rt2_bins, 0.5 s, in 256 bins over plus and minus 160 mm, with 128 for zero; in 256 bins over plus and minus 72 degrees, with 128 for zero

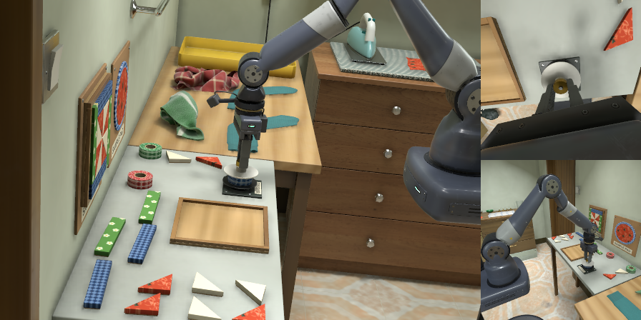R 570 -34 74, 0 0 -100, 10 -99 0, 26. Base. Camera 728 1630 736, -9 -93 -37, -99 5 11

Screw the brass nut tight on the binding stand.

0 127 128 128 128 128 128 166 128 128 128
